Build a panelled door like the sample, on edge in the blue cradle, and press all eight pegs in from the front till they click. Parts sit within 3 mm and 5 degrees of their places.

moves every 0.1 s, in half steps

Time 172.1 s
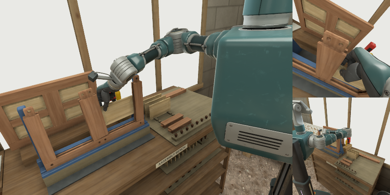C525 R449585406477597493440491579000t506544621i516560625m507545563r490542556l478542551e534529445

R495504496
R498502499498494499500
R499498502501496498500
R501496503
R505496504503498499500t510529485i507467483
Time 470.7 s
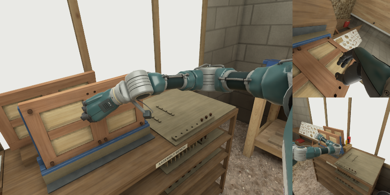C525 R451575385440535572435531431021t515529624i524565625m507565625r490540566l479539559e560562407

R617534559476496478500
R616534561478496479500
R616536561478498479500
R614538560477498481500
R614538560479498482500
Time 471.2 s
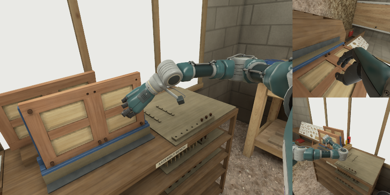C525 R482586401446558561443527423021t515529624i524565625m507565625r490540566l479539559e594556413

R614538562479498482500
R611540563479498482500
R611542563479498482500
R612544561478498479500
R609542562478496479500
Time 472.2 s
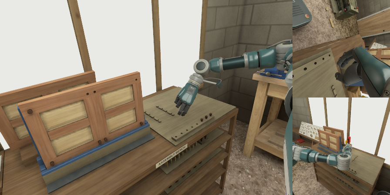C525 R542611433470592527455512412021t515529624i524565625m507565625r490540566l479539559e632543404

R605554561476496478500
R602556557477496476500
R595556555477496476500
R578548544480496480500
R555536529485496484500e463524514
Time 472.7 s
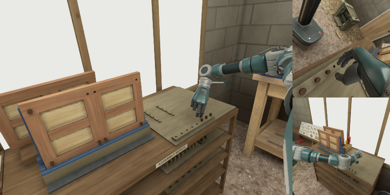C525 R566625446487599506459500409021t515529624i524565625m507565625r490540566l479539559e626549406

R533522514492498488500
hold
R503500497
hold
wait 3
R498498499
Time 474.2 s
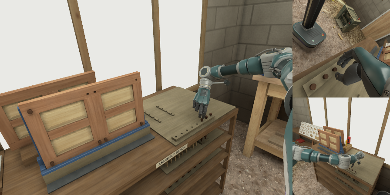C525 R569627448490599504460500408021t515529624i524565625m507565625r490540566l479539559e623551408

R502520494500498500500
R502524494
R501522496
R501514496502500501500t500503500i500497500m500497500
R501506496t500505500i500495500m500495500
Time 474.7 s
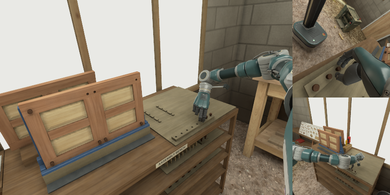C525 R569633448490599504461500408020t515529624i524564625m507564625r490540566l479539559e621552408

Rt500505500i500495500
Rt500505500i500494500m500495500
Rt500504500i500494500m500495500
Rt500504500i499494500m500495500
Rt500502499i499498499m500499499
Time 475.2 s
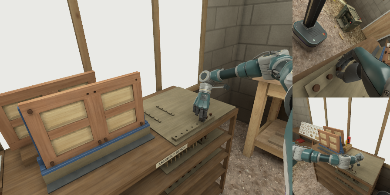C525 R569633447490599504461500408007t515534625i524556626m507557626r490540566l479539559e621552408

Rt501508497i499497498m499498498r500500499l500500499
Rt502514495i499495497m499496497r500500497l501500497
Rt502515495i499494497m499494497
Rt501513496i498493498r500500497
Rr500500497l501500497
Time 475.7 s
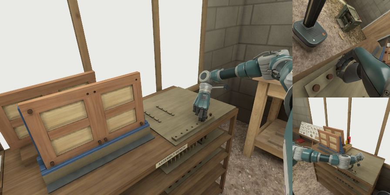C525 R569633447490599504461500408005t515537624i524557625m506557625r490540563l479539557e621552408

hold
R499492497i498492497r500500497
R499484497r500500497l500500498
R499474497
R498466495502500501500t501508498i499495498m501496499r499501498l500501498
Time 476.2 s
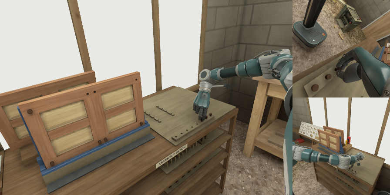C525 R569630447490599504461500408005t515537624i524556625m505557625r491540559l479539553e622552408

R483460487509498504500
R465458474516496508500r499501499l500501499
R439450458527494512500r500501499l500501499
R417440448535494515500t501510496
R407434442536492518500t502512496i499494498m499495497r500501499l500501499
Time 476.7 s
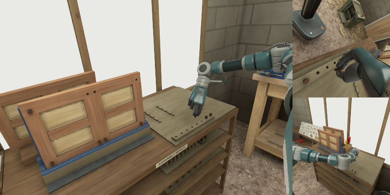C525 R557618441482596522463515408005t514536624i524556625m507558625r490541557l479541551e630545404

R403436440536492518500t502513496i499493498m499494497r500501499
R401442439534492517500
R399444439532492516500r500502499
R399446439532492516500i498493497
R399448439533494514500
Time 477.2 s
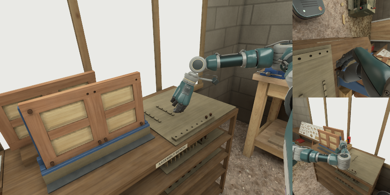C525 R530602427467581549466538414005t515537624i524556625m506557625r490543556l478541551e628545405

R399448439533494514500e446516525
R397450438531492514500
R396452440531492514500
R398454441533494514500
R398454441532494516500
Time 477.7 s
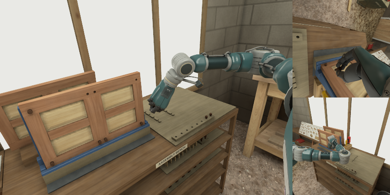C525 R502589413455559567465558426005t515537624i524556625m506557625r490543556l478541551e608550412

R396454442532492516500
R395456444535492515500e385512506
R394456446535492515500
R394456446537492516500
R394456447537492516500
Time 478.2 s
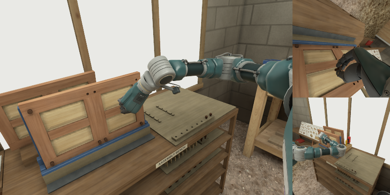C525 R473576399444529578460573444005t515537624i524556625m506557625r490543556l478541551e577554413

R395456450540492519500
R397458455540492519500
R417466465535492515500
R443476476526494512500
R473486488514496507500
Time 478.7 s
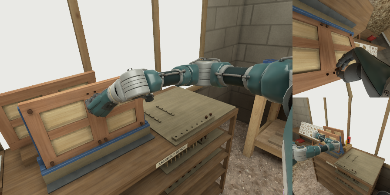C525 R449565389438496578452581465005t515537624i524556625m506557625r490543556l478541551e553555406

hold
R501498498
hold
hold
R499500502
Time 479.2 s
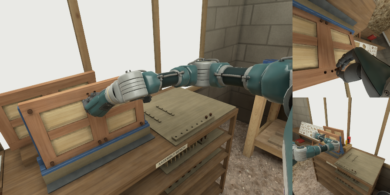C525 R448565389437494577451581467005t515537624i524556625m506557625r490543556l478541551e553555405

R498498506
R498496510
R498496510
R497496507
R496498505
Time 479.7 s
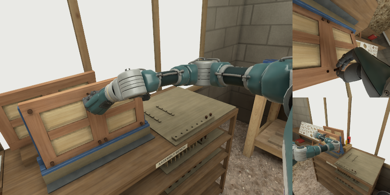C525 R447564392437494577451581467005t515537624i524556625m506557625r490543556l478541551e553554406

R497498503
R496500500
hold
R497500497
R496498499
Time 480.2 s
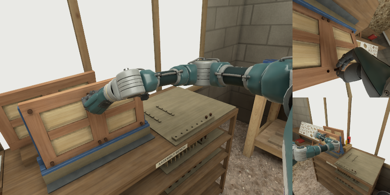C525 R446564393437494577451581467005t515537624i524556625m506557625r490543556l478541551e553554406

hold
R498498499
R499500502
R499500502
R497498501t501510496i498494498m500495498
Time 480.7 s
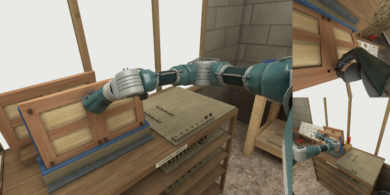C525 R445564394437494577451581467005t515537624i524556625m506557625r490543556l478541551e553554406

R497498501t501508497i498495498m500496498
R497498503
R495498507
R495498507m500497499
Rt501510497
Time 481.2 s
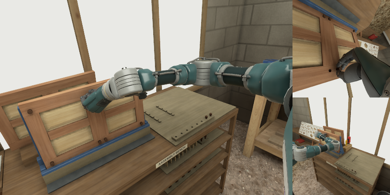C525 R444564395437494577451581466005t514536624i523556625m506557625r490543556l478541551e553554406

Rm500496499
Rt501511496i499494498m500495498
Rt502513496i499493498m500494498
Rt502518493i498490496m500492496
R500498500t503521491i497488495m500490495
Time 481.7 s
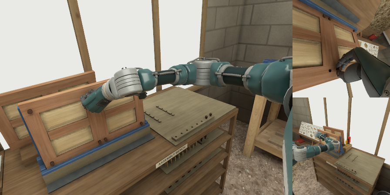C525 R444564396437494577451581466004t514537624i524556625m506557625r490543556l478541551e553554406

R497498501
Rt503521491
R499498502
R499498502
Rt501512496i499494498m499494498
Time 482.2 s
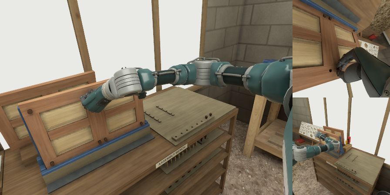C525 R444564396437494577452581466004t514537623i523556625m507557625r490543556l478541551e553554406

Rt500501500i500499500m500499500
Rt500499500i500501500m500501500
Rt500499500i500502500m500501500
Rt500498500i499502500m500502500
Rt500498500i500502500m500502500
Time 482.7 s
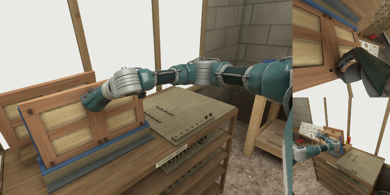C525 R444564397437494577451581467010t514535624i524559625m507560625r490543556l478541551e553554406

Rt500497499i500503499m501503499
Ri500503499m501503499
Rt500499500i500502500
hold
Rt501499501i500501501m499500501r500499502l500499501
R503500493i500501500l500499502
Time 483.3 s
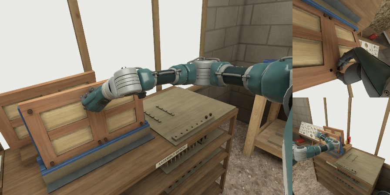C525 R444564397437494577451581467015t514532624i524562625m507564625r490543556l478541551e553554406

R507500486m499499500e501492503
R516498474r500499504l501498502e501492503
R518496470t500499500r500499504l501498503e500500500
R508494478r500499504l501499505
R499492487i500501500r499500503
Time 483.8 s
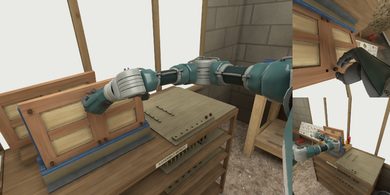C525 R446564392437494577451581467017t515531624i524563625m506563625r490541562l479539556e553553406

R495492492
R495492492r500500502l500500502
Rr500500502
hold
Rt500501500i500499500m500499500r500499502l500500501
Rt500504500i500496500m500496500
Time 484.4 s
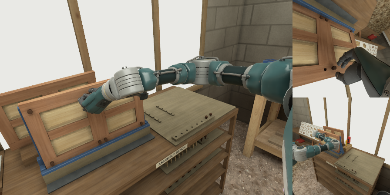C525 R445562391437494577451581467016t515531624i524563625m506562625r490541566l478539559e551553405

hold
Rt500504500i500496500m500496500
Rt500503500i500496500m500496500
Rt500503500i500496500m500496500
Rt500503500i500496500m500496500
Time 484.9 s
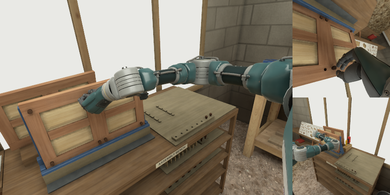C525 R445562391437494577451581467004t515537624i524556625m506556625r490540566l478539560e551553405

Rt500503500i500496500m500496500
Rt500503500i500495500m500496500
Rt500504500i500495500m500496500
R501500498i500497500
R497500501t500501500i500499500m499500500
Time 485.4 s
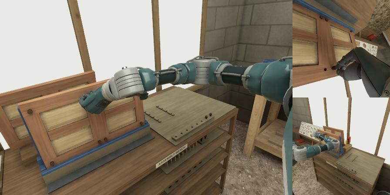C525 R445563391437494577451581467000t515540624i524551626m506551625r490540566l478539560e551553405

R495498507t501506498i499496499m500497499r500500499l501501499
R492498510t501514495i498492497m499493497r500500497l501501498
R493498512t502522490i497489495m499489494l501500497
R492500516t502516494i497493497m499492496r500500497l501500497
R491500524t501506498i498498499m500497499r500500497
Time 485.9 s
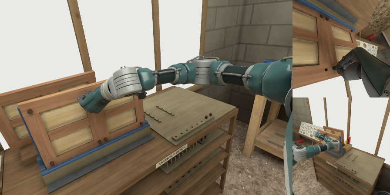C525 R444563393437494577452581466000t515543623i523549625m505549624r490540563l479539556e552553405

R491498524t501501500i499500500m501500500r500500497l500500498
R490500520t500501499i501500500r500500497l500500498
Rr500501498l500501498
R494498517l500501499
R501496503r500501500l500501500
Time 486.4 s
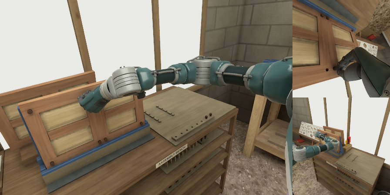C525 R443563394436494577452581466000t514541624i524548625m506550625r490541559l479540554e552553405

R509494486l500500501
R510496485
R507496486r500500501
hold
hold
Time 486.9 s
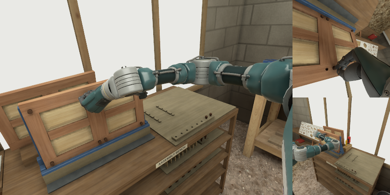C525 R445563393437494577451581467000t515541623i524550625m506550625r490541560l478540555e552553405

hold
hold
R501498496i499499500
R502498494
Ri499498499
hold
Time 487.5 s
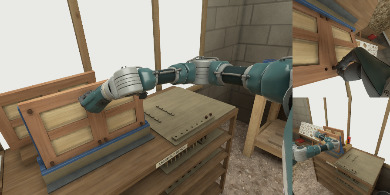C525 R445562392437494577451581467000t515541623i524550625m506550625r490541561l478540555e551553405

hold
R517504500495502496500t500501500i499500500m499500500
R538508508488504493500t500496500i501505500m500506500r500500502l500500502
R570514520476506489500t499489501i501510501m500513501r500499504
R595522531467506486500t500487501i501515501m500514501r500499505
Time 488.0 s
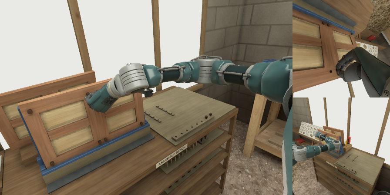C525 R452565394439504579454580460002t514537624i524554625m506555625r490541563l478540556e558553408

R609528539461508483500i500511500r500499503l500500502
R614534543461508483500r500500502
R613538546463508484500t501499500l500500502
R614540549466508483500l501499502
R613540551468508484500
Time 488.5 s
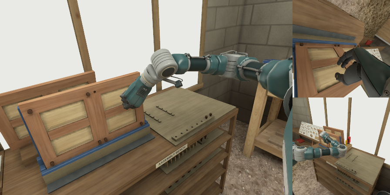C525 R479574405446535576461570440022t515528624i524565625m506565626r490540566l478540558e588552414

R611542552467508486500
R609542551469508486500
R608544553469506486500m501500499
R608546555469506486500
R608548555469508486500
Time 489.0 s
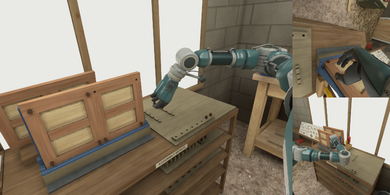C525 R512588420457564563465553423021t515528624i524565625m506565625r490540566l479539560e618547410

R606548554469508486500
R606550554469506486500
R605552556471506487500
R603554556471506485500
R603556556470506484500
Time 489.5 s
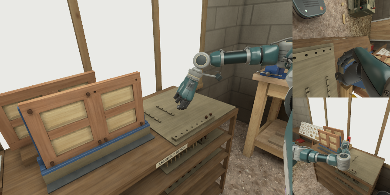C525 R537601433468582547465536413022t515528624i524565625m507565625r490540566l479539560e633542403

R601558555468506484500
R601560555467508486500
R598564552465508485500
R593564550466508483500
R583560546468506484500
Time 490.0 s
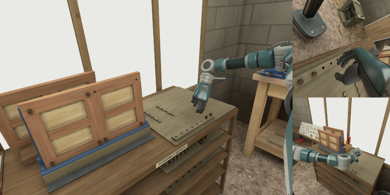C525 R567619448483597517463510408022t515528624i524565625m507565625r490540566l479539560e630545405

R563546532475504486500e449534522
R540530519485504490500
R519512507
hold
R501500496
